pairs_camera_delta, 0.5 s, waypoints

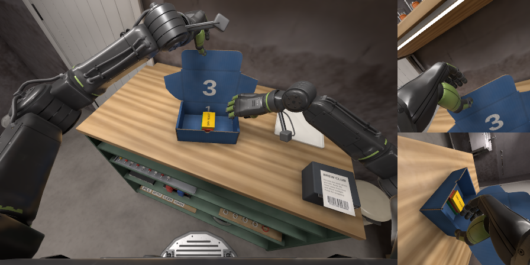R 152 -62 619, 0 11 99, -100 -6 1, 34, tips 15 23 124, 21 72 125, 4 71 126, -12 72 122, -27 74 109. L 18 -274 513, 29 15 95, -10 99 -12, 36, tips 15 -21 124, 21 -72 125, 4 -73 125, -13 -73 122, -27 -75 109. Base. Head 0 52. Camera 560, 0 -62 -79

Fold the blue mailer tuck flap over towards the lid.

R: position x=-1 y=+0 z=-1 grip=+1 thumb thumb_x=+0 thumb_y=+0 thumb_z=+0 index index_x=+0 index_y=+0 index_z=+0 middle middle_x=+0 middle_y=+0 middle_z=+0 ring ring_x=+0 ring_y=+0 ring_z=+0 little little_x=+0 little_y=+0 little_z=+0 | L: position x=+12 y=-11 z=+1 rotation rx=-1.2 ry=-0.4 rz=-2.0 thumb thumb_x=+0 thumb_y=+0 thumb_z=+0 index index_x=+0 index_y=+0 index_z=+0 middle middle_x=+0 middle_y=+0 middle_z=+0 ring ring_x=+0 ring_y=+0 ring_z=+0 little little_x=+0 little_y=+0 little_z=+0 | base forward=+0 left=+0 turn_left=+0.0 | head pan=+0.1 tilt=-0.1
